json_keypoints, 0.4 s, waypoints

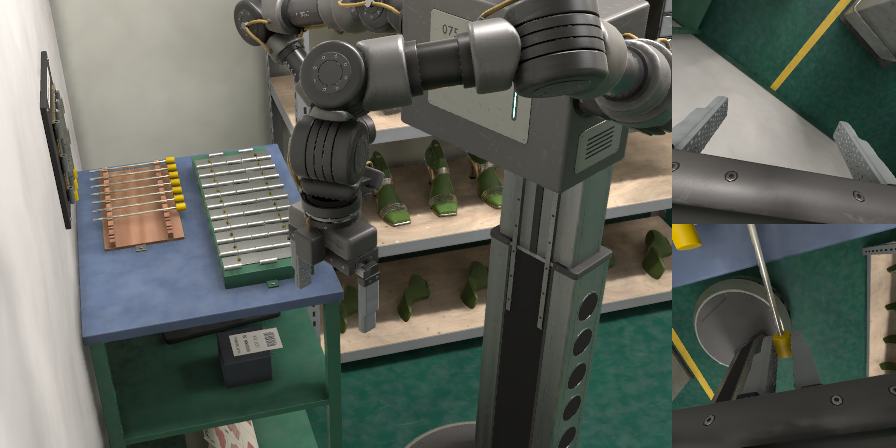R 72 -372 43, 0 1 -100, -45 -89 -1, 15. L 600 185 414, 0 0 -100, 0 100 0, 110. Base. Camera 1184 882 1105, -54 -64 -54, -75 66 -2
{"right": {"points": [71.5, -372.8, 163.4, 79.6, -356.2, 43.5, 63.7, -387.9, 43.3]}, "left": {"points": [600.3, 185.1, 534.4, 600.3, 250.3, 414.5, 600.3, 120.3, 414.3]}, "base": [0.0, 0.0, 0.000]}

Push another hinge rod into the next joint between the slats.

{"right": {"points": [149.3, -412.0, 163.5, 155.1, -400.0, 43.4, 143.0, -424.6, 43.5]}, "left": {"points": [600.5, 185.2, 534.3, 600.4, 250.3, 414.4, 600.4, 120.3, 414.3]}, "base": [0.2, 0.0, 0.001]}
